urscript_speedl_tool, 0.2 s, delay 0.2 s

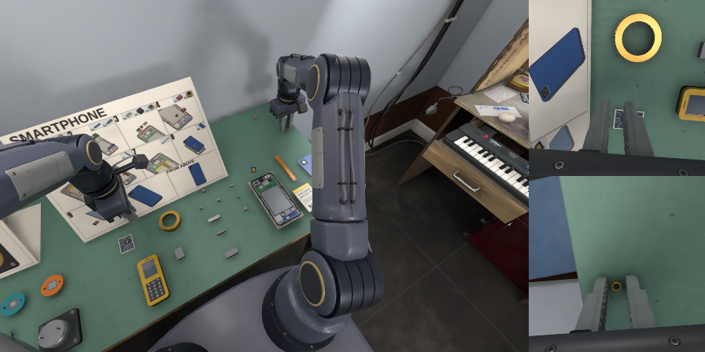R 76 624 662, 0 100 0, -87 0 -50, 18. L -327 551 277, 2 100 1, 50 0 -87, 12. Base. Camera 638, 0 82 58, 100 0 0

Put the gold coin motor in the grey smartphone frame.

speedl(in_tool([0.000, 0.000, 0.000, 0.00, 0.00, 0.00]), a=5) # right
rq_move(213) # right
speedl(in_tool([-0.008, 0.000, -0.002, 0.00, 0.00, 0.00]), a=5) # left
rq_move(226) # left
set_base([0.000, 0.000, 0.00])
